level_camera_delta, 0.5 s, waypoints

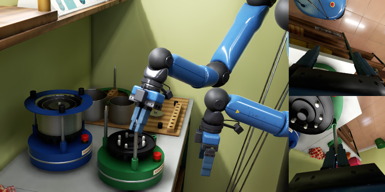R 0 494 1005, -29 88 -37, 79 0 -62, 11. L 225 619 1021, -6 100 0, -8 0 -100, 94. Base. Camera 719, 2 36 93, 100 -5 0

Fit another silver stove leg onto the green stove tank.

R500512500500500500489 L500500500
